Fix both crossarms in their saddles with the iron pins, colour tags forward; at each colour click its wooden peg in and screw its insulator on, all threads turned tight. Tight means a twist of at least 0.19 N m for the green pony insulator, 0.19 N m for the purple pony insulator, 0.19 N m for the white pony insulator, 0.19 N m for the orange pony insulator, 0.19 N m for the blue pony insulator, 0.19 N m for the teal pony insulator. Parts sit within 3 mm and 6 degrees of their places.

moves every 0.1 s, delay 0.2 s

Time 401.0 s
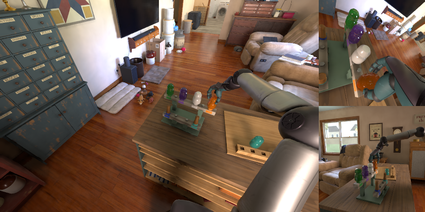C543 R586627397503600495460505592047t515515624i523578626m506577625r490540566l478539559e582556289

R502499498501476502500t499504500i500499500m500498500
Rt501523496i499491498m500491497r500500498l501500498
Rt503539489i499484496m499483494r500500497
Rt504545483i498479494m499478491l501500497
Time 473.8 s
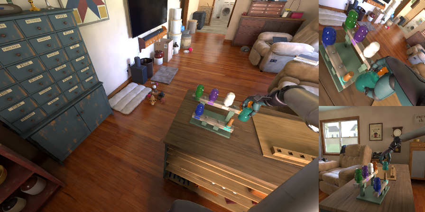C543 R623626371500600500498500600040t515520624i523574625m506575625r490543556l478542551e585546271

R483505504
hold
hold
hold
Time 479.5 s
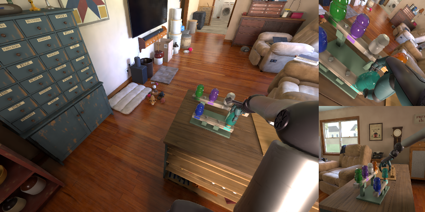C543 R613641374501600499532501595049t515515624i524578625m506578625r490542564l479539558e570544280

R502497499502494501500t500505500m500497500
R501498499501521500500t501522495i499490498m500489497r500500498l501500498
R500499499500538500500t502537487i498481495m500481494r500500497
R500499499500545500500t504543483i497478494m500479493l501500497
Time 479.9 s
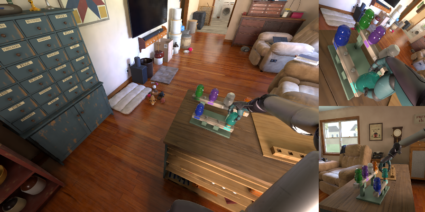C543 R613640374501600500494500600044t516518625i524575626m506578625r490540566l478539560e585548275

R501499499501547500500t504539485i497479494m499480493r500500497l501500497
R501499499501547500500i497478494m499478493r500500497
R501499499501546500500t503536487i497479495m499480494r500500497l500500498
R502499498500548500500t503531490i497481496m500482495r500500497l500500498
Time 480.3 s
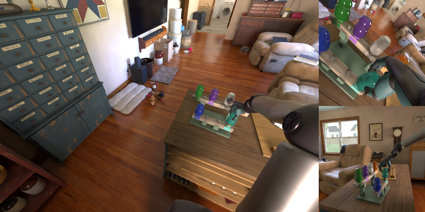C543 R613640374500600499539501592039t515521624i525574625m506577625r490540563l479539557e568544281

R502499498500556499500t502528492i497484496m501484496l500500498
R501499498500564499500t502524494i497486497m501486497r500501497l500501498
R500498499500571499500t501521494i497488497m500488497l500501498
R500499499500573499500t501520495m500489497r500501498l500501498
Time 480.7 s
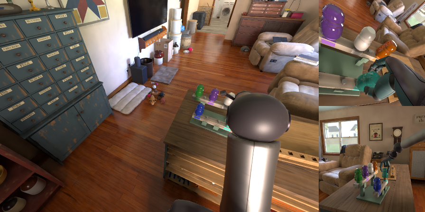C543 R614640374499600500581501559039t515521624i525573626m506577625r490540560l479539554e545549292

R500499499500574499500t501519496i498489498r500501498
R500499499499572500500t501514498i499492499m500493499r500501499
R499500498499565500500t501504500i500498500m500498500r500500501l500500501
R500500497499550501500t501499500i500502500m500501500
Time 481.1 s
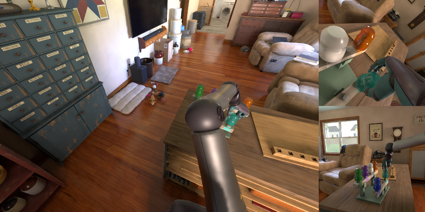C543 R614640374500600501598500482040t514520624i524573625m506576625r490541557l478541552e532567308

R499500497500518501500t501497500i500504500m500503500
R500500498500485501500t501496500i500504500m500504500e488492494
R499499498500456501500i500503500
R500499498500439500500
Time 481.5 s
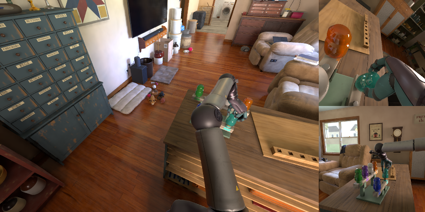C543 R614640374501600500571499430044t514518625i525575626m506578626r490541558l478541553e541581318

R501499498500430500500t500498500m500498500
R501500498500427499500t500499500r500499504l500500502
R501501498500426499500i499500500l500500503
R500501498500428499500t500501500l500499503
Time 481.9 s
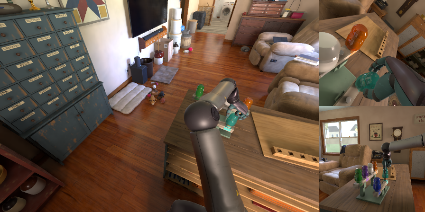C543 R614640374499600501598501480050t515515625i525578626m506581626r490541558l478541553e532568309

R499499498501435499500r500500502l500500503
R500497499501443499500r500500502
R500496500502450499500
R500496500502453499500r500500503l501499502
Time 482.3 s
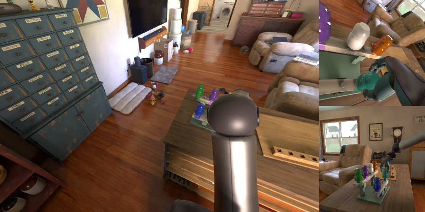C543 R614641374499600499583502556050t515514625i524578626m506579626r490540562l478540556e544550294

R501496499502453499500
R501495499502453500500i500497500m500497500l501499502
R501495499502453500500i500494500m500494500
R501495500502454500500
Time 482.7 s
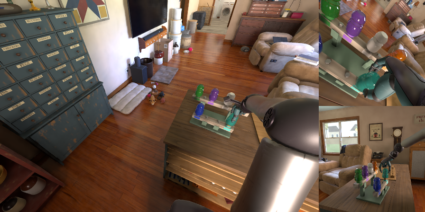C543 R613641374500600499541501591049t515514625i524578626m506579626r490540565l479539559e567544282

R502496499502464500500i500494500m500494500
R502496499502478501500t501513498i500495499m500495498l500500499
Rt502531493i499488497m500488496r500500497l500500498
Rt503545484i498480494m499481492l500500497
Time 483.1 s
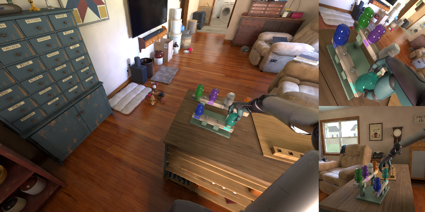C543 R613640374501600500491501600045t515514625i524573626m506574626r490540566l479539560e586549275

Rt503542485
Ri497478494m500478492r500500497l501501497
Rt502536488i497479494m501480493
R500499499500504500500t501531491i497483495m501483494r500500497l501501498
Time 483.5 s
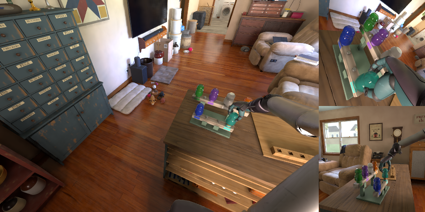C543 R613640374500600501483499599040t516519624i525573626m505574626r491540562l479539556e589550274

R499499499500517500500t500526493i498485496m500485495r499500497l500500498
R499499499500531500500t500522495i498488497m500488496l500500498
R499499499500542500500t501519496i498490498m500489497r500501497l500500498
R499499499500546500500t502519497m500490497r500501498l500501498
R500499499500547500500
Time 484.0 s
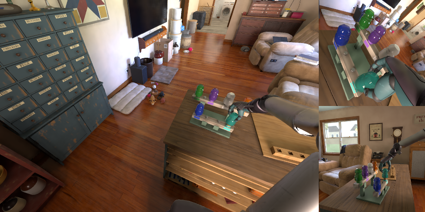C543 R613640374500600500498500600041t514517624i524572625m506574626r490540559l479540553e584548275

R500499499500547500500t503523495i499489497m500488496r500501499
R500499499500547499500t504528493i498487497m500486495l500501499
R500499499500547499500t504529493i498486497r500502499
R500499499500554499500t505531492i498485497m499485495
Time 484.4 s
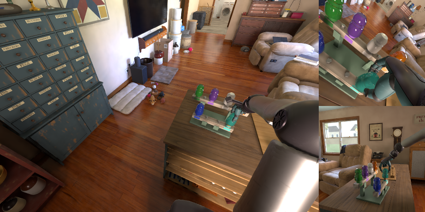C543 R614641374499600500548500588041t514517624i524572625m506573625r490541557l479541552e564544282

R500499499500563499500t505532491m499484495e424546550
R500498499499570499500r499501500
R499498500499573499500t504530492m500485495
R499498500499573499500t503528493
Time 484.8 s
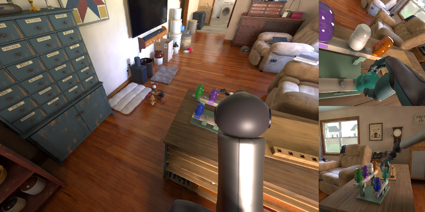C543 R614641374499600501589501546040t515517624i525572625m505573625r490543556l478542551e541552296

R498499499499573499500t503522495i498488497m501488496
R498500498499566499500t501509499i499496499m500496499
R498501498499555500500t500499500i500501500m500501500
R499500498499525501500t500497500i500503500m499503500
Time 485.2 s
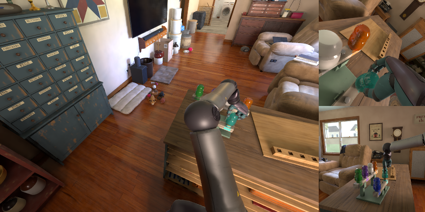C543 R614640374500600501594501466040t515517624i525572626m506573625r490543556l478542551e533572312

R500500498499492501500t500495500i500504500m500504500
R500499498500461501500i500504500
R500499498500442500500t500498500m500502500
R500499497500432500500t501501500m501500500r500500503l500499501
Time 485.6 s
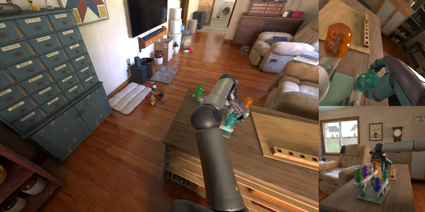C543 R614641374500600500574500433047t514514624i525576626m505577626r490543556l478542551e539581318

R500500497499428499500t501502500i499501500r500498506l501498505
R500500497500426499500r500499504l500498504
R499501498500427499500t500502500r500498505l501498506
R499500498501434499500r500499504
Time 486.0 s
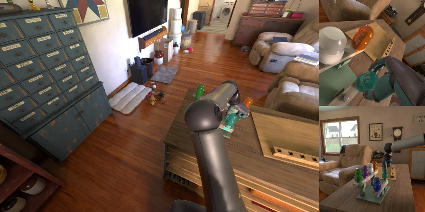C543 R614641374499600500600501496050t515513625i525578626m506579626r490542559l478541552e532564306

R500498499501442498500r500498503l501500504
R500497499501449499500r500500502l500500502
R500496499501452499500r500500502
R501497499501453500500
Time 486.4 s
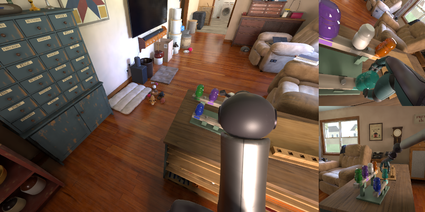C543 R613642374499600499575501566049t515515625i524579626m506578625r490540564l479539558e548548291

R501496499502453500500
R501496499502453500500t500505500i500494500m500495500
R501496499502453500500
R501497499502469501500t500505500i500494500m500499500
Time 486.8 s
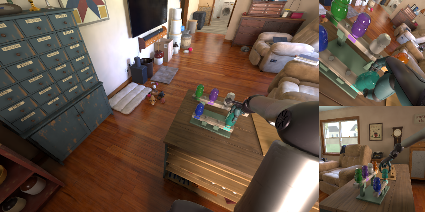C543 R613641374501600498531501595049t515515625i524579626m506578625r490540566l478539559e572545280

R501498499501497501500t500508499i499496499m500496499
R501499499501523501500t501525494i498489497m500488496r500500497l501501498
R499499499500539500500t503540486i498481495m499480493
R500499499500544500500t504542484i498479494m499478492r500500497l501501497
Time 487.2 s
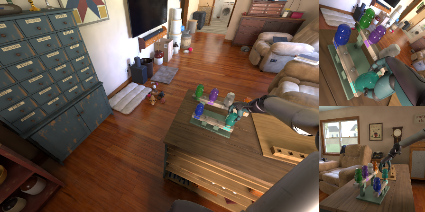C543 R613641374501600500495500600043t516517625i524574626m506576626r490540566l478539559e586549275

R500499499501546500500i498478494r500500497
R501499499501546500500t504538486i497479495l500500498
R501499499500546499500t504535488i497481495m500480493r500500497l500500498
R501499499500548499500t503530491i498483496m500483495r500500497l500500498e422521540
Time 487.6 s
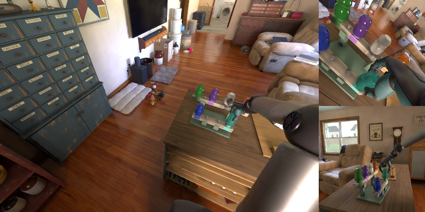C543 R613641374500600500539500592039t515520624i524573625m506576625r490540563l479540556e569545281

R501499499499556499500t503527493i498485497m500485496l500501498
R501498499500564499500t503524493i498487497m499486496r500501497l500501498
R500498499500570499500t503522495i498488498m499487497l500501498
R500498499500573499500t502521495i498489498m499488497r500501498l500501498
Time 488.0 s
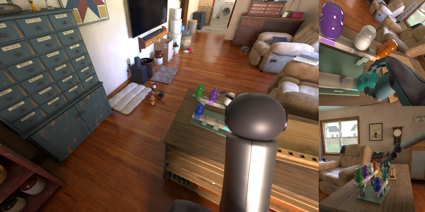C543 R614641374499600500581501558040t515520624i525573625m507576625r490540559l479540554e545549293

R500498499500574499500t502522495m500487497r500501498
R499499499499572499500t502517497i499492499m500491498r500501499
R499500498499565500500t501505500i500498500m500498500r500500501
R499501498499550501500t500499500i500502500m500502500l500499501
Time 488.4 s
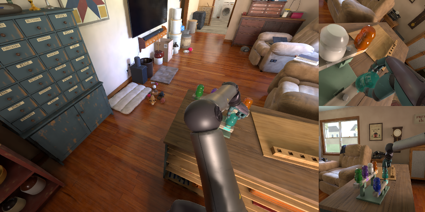C543 R614641374500600501598501482041t515519624i524573625m506575625r490541557l478542552e531568309

R500500498499518501500t500497500i500504500m500504500
R500500498499485501500t501496500i500505500m500504500
R500499498500456501500t501497500i500503500
R500499498500439500500t500497500m500499500r500500502l501500502
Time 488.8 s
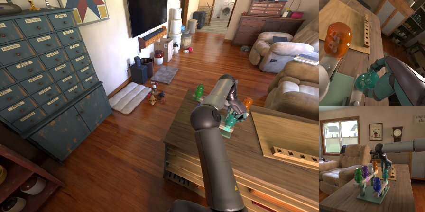C543 R614641374501600500571500430045t514517625i524576626m506578626r490541558l478541552e540582318

R501499498500430500500t500500499l501499504
R500500497499427499500t500501500r500499506l500499503
R500501497500426499500
R499501498500428499500r500499505l500500502
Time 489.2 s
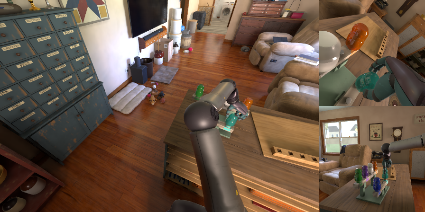C543 R614641374499600501598501480050t515514625i524579626m506579626r490541559l478540554e532569310

R499499498501435499500r500500502
R500497499501443499500r500500502
R500496499502450499500l500500502
R500496500502453499500
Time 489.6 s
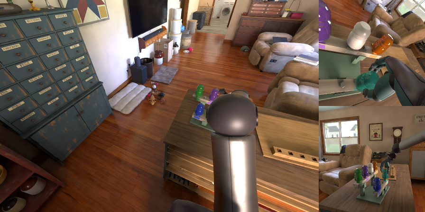C543 R614642374499600499583502556049t515515625i524579626m506578626r490540565l478540557e544550294

R501496500502453499500
R501496500501453500500t500502500i500497500m500497500l501499501
R501495500501453500500t500505500i500494500m500494500
R501496499502454501500
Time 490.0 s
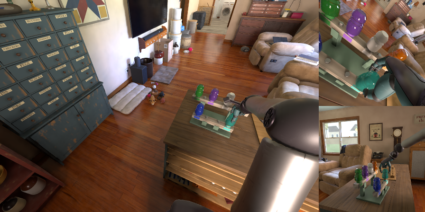C543 R613642374500600499541501591049t515515625i524579626m506578626r490540566l478540559e567545282

R502496499502463501500t500502499m500498499
R502496499t500520496i499491498m500491497r500500498l500500499
Rt501536489i498484495m499483493r500500497l500500497
R500497499501497500500t502543484i497479494m499479492l501500497
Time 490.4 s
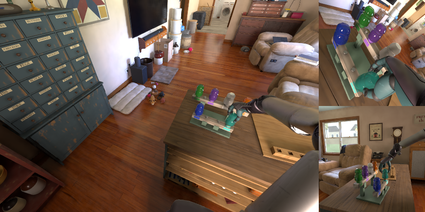C543 R613642374501600499492501600044t516516625i524574626m506575626r490540566l479539559e587549275

Rt502540485i498480494r500500497
Rt502539486m500478492r500500497l501501497
R501498499501504500500t502536488i498481495m500480493
R500498499500518500500t501533490i497483496m500482494r500500497
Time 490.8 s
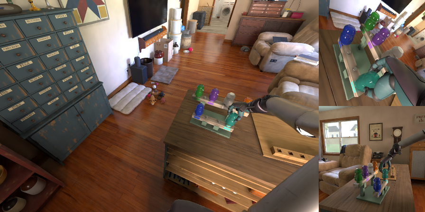C543 R613641374501600500483500599039t516520624i524573625m505574625r490540563l479539557e590551274

R500499499500531500500t501528492i498486497m500484495r500500497l500500498
R499499499500541500500t501524494i498488498m500486496l500500498
R499498499501545500500t501522495i499489498m500487497r500501498
R500498499501546500500t501520496i498490498m500488497r499501498l500501499
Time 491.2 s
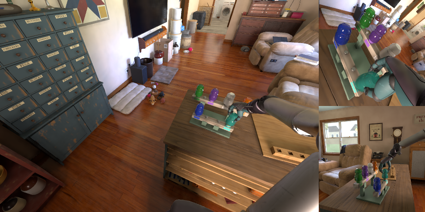C543 R613642374500600500498500600040t515519624i524573625m506575625r491540560l479540554e585548275

R500498499501546500500t502519496l500501499
R500498499500546500500i498491498r499501499
R500498499500546499500t503524495i498489498m499486496l500501499e421517539
R501499499499553499500t503527493i498487497m499485495r500502499
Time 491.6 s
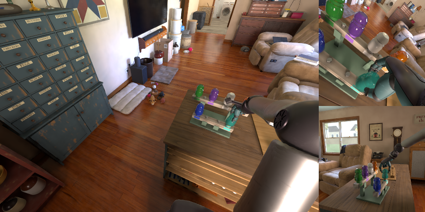C543 R613642374499600500547500588041t514518624i524573625m507575626r490541557l479541552e565545282

R500498499499562499500t503528493m499484495
R500497499500569499500
R500497499500572498500
R500497499500573498500
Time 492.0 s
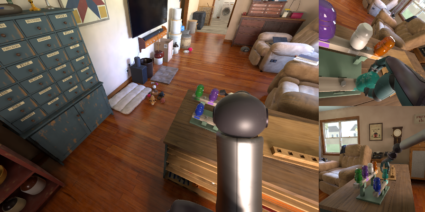C543 R614642374498600500588501547040t515519624i524573625m506574625r490542556l478542551e540552296

R499498499500573499500t503524494i499489497m500487496
R500500498499567500500t501510498i500495499m500494498
R500501498499557501500t500499500i500501500m500501500
R500501498499528501500t500497500i500503500m500503500
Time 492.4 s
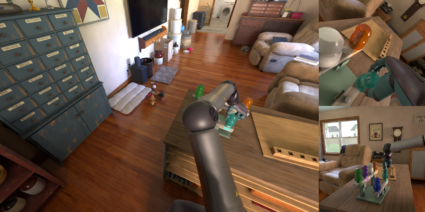C543 R614641374500600501595500468040t514518624i524573625m506574625r490543556l478542551e531572312

R500500498499495501500t500496500i499505500m500504500
R499499497500464501500
R500499498500443501500i500502500
R501499497500433500500
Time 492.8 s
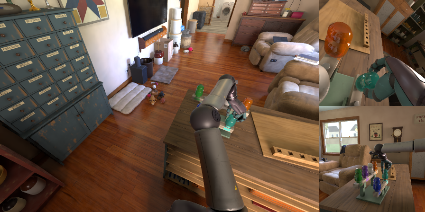C543 R613642374501600500574500432047t514516624i524576625m506578626r490543556l478542551e539582318

R501500498500428499500
R500501497500426499500r500499502l500499503
R500501498500426499500t501501500m500499500r500498506
R500500498500433499500l501498506
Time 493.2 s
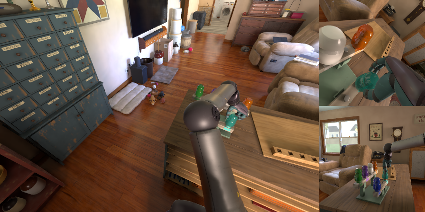C543 R614641374499600500600501494050t514514624i524578625m506579625r490543556l478542551e531566307

R500498499501441499500m501499500r500499503
R499497499502448499500t500501500r500500502l500500503
R500496499502452499500t500501500r500500502l500500502
R501495499502453499500l500500502
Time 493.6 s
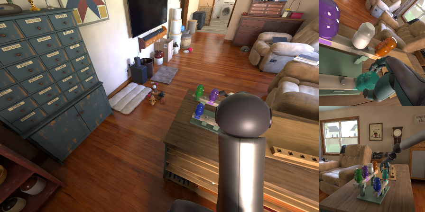C543 R613643374499600498576502565049t515514624i524578625m506578625r490541562l479539556e547549292

R501495500502454500500r500500502
R502495500502454500500t500505500i500495500m500495500r500500503
R501496499501453501500
R502496499502466501500t500501500i500495500m500495500
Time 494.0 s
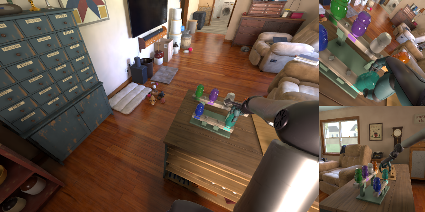C543 R613643374501600499532501595048t515515624i524578625m507578625r490541564l478539559e571545280

R502496499502494501500t499501500i499500500m500499500
R501497499501521500500t500517497i499494499m500492498r500500498
R500498499500538500500t502534491i498486497m499485495r500500497l500500498
R500499499500544500500t504545483i498478494m499478491l501500497
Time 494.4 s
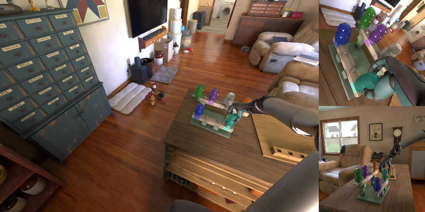C543 R613642374500600500494500600044t516515625i524574625m507575626r490540566l478539559e586549275

R501499499501545500500t505541484i498479494r500500497
R501498499501546499500t504540485i498479494m499477491r500500497l501501498
R501498499501546499500t504537487i498480495m499479492l501500498
R501498499500548499500t503533490i498483496m499482494r500500497l500500498e421520539
